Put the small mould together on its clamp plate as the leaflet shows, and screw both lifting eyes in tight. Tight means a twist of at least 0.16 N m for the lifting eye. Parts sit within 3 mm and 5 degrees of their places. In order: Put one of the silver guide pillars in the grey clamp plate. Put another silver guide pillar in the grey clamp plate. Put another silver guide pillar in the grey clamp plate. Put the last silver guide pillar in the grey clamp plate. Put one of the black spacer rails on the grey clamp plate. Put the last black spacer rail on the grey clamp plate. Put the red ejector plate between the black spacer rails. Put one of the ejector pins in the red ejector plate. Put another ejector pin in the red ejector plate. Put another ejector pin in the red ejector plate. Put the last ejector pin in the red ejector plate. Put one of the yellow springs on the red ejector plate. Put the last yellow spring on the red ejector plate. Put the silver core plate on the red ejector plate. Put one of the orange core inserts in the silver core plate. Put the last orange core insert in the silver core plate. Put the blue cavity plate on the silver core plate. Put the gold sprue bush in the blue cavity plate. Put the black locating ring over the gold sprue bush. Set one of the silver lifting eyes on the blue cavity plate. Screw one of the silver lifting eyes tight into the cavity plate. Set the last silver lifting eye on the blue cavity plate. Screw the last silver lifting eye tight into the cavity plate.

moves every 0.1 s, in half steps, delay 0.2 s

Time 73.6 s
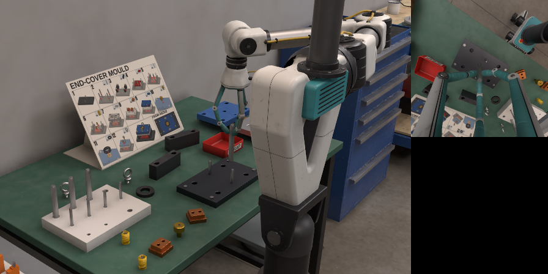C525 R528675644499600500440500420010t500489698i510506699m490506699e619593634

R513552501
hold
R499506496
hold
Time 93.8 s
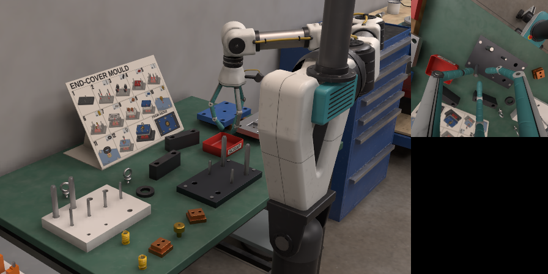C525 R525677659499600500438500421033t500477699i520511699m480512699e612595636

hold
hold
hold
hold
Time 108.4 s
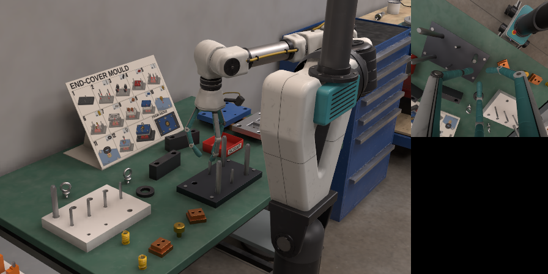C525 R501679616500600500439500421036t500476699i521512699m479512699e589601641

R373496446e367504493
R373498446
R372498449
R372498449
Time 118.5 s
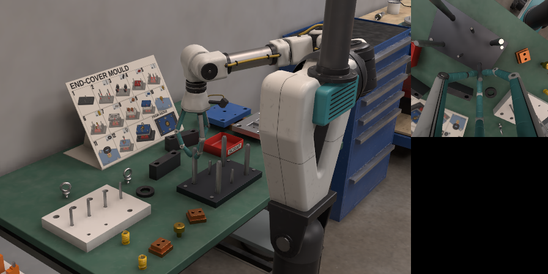C525 R496689634500600500439500421010t500489698i511507699m491506699e587604640

R502508498
R502508498
R499508496
R499506496
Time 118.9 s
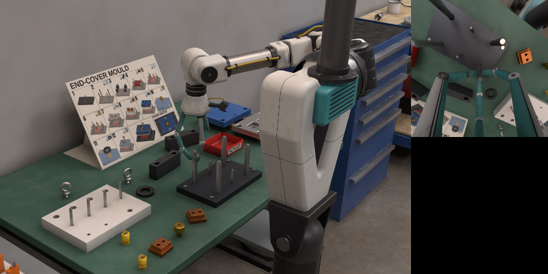C525 R496691634500600500439500421010t500489698i511506698m491505699e587605640

hold
R502500498
hold
hold
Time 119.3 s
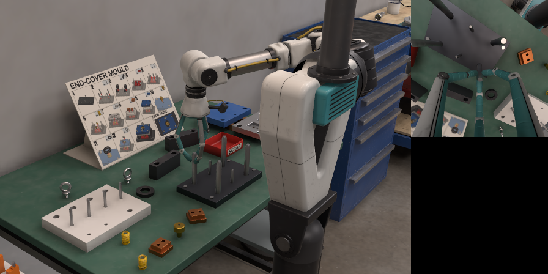C525 R496692634500600500439500421010t500489698i511506698m491505699e587606640

Rt500507498i490494496m510494496
Rt500501500i500500501m500500501
Rt500499500i501500500m499501500
Rt500499500i501501500m499501500
Rt500498499i501501499m499501499
Rt500497500i502501500m498501500
R499498496t500491500i507504500m491505500
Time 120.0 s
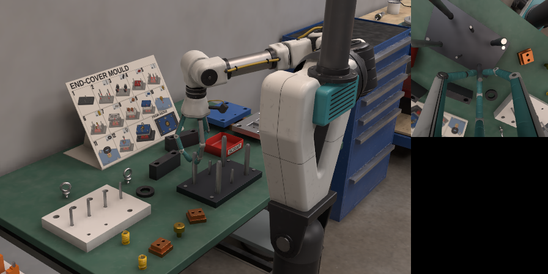C525 R496692634500600500439500421015t500486699i513508699m489507699e587606640

Rt500492501
Ri504502501
hold
R502498498t500499500
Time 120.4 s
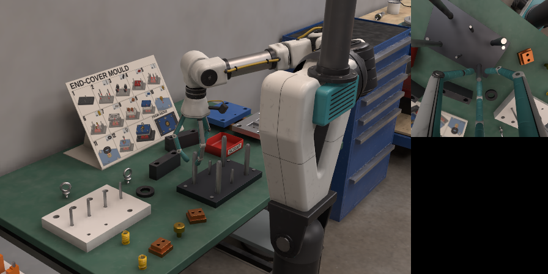C525 R496693634500600500439500421032t500478699i520512699m481511699e587606640

hold
hold
hold
Ri501500500
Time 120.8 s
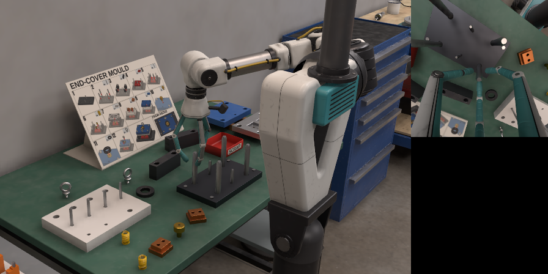C525 R496693634500600500439500421033t500477699i520511700m480512699e587606640

R499482496
R500458498e507478503
R493436504500512500500t500494500i505503500m495503500
R484428512500536500500t500489500i509506500m490506500
R471436525500558500500t500488500i511507500m489506500
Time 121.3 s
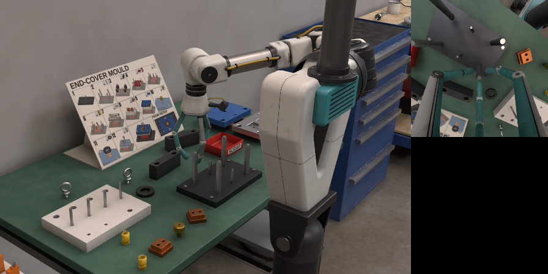C525 R496688634500600500438500421037t500475699i522512700m479512699e587603641

R459456538500572500500
R451474546500578500500
R448488551500582500500t500499500
R446494553500582500500e449502499
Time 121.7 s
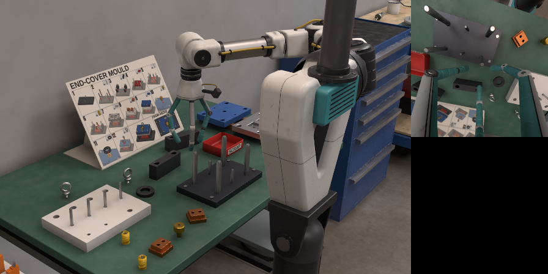C525 R490680640500600500414500449061t500463699i532519700m468518699e582601641

R444496553500582500500e444500498
R444498553502582500500
R444498553502582500500
R446502551502582502500
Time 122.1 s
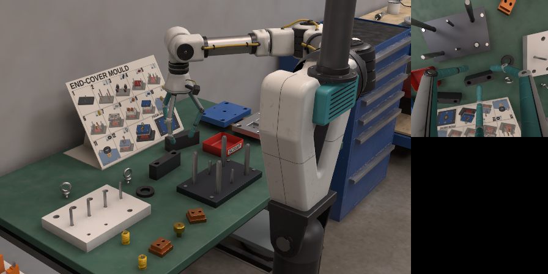C525 R481679649500600499400500494061t500463699i532519700m468518699e572602641

R447512549502582502500
R458536540502574502500
R469566527502560500500
R483584516500540500500e473534488
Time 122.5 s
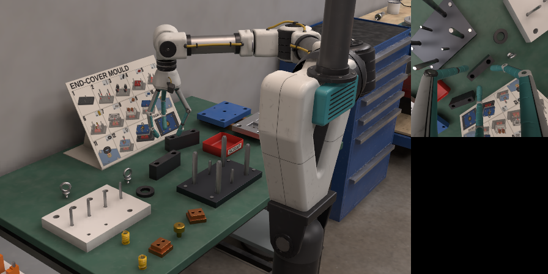C525 R472682658500600500408500539061t500463699i532519700m468518699e562604639

R493588506
R498568500502508502500
R501540496
hold
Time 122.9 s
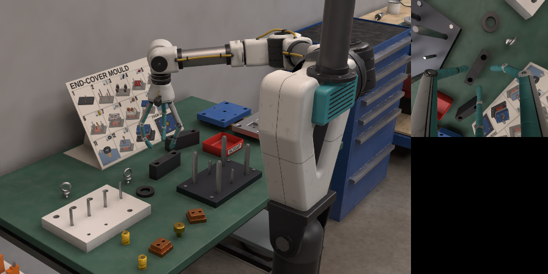C525 R470696660501600499416501555061t500463699i532519700m468518699e558609637

hold
R502498498
hold
R500502498
